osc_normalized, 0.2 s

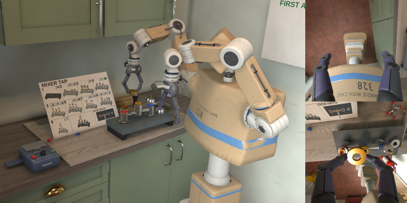R 228 -508 246, 2 0 -100, -100 -9 -2, 42, tips 0 -28 146, 0 30 146. L 284 -32 306, 0 0 -100, 0 -100 0, 126, tips 0 75 146, 0 -74 147. Base. Camera 994 1107 864, -45 -82 -35, -88 47 6

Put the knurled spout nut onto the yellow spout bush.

[-0.039, 0.016, -0.028, 0.001, 0.001, 0.191, 0.57, 0.000, 0.000, 0.000, 0.000, 0.000, 0.000, -0.002, -0.001, 0.001, 0.000, 0.000, 0.000, -1.00, 0.000, 0.000, 0.000, 0.000, 0.000, 0.000, 0.000, 0.000, 0.000]
